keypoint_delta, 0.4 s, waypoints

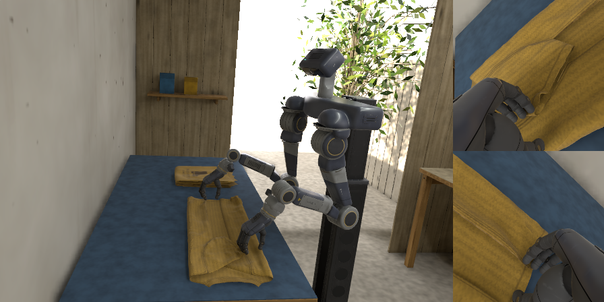R -32 666 1665, 7 100 1, -99 7 -12, 39, tips 15 20 124, 21 74 125, 4 74 125, -12 74 122, -28 76 109. L 139 656 1181, 12 99 1, 98 -12 13, 38, tips 15 -20 124, 21 -73 125, 4 -74 125, -12 -74 121, -27 -76 109. Base. Camera 1494, 2 25 97, 100 -7 0

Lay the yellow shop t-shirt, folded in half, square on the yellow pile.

R477444493494502509488498491t500500500i500500500m500500500r500500500l500500500 L513450489484505517482497487t500500500i500499500r500500500l500500500
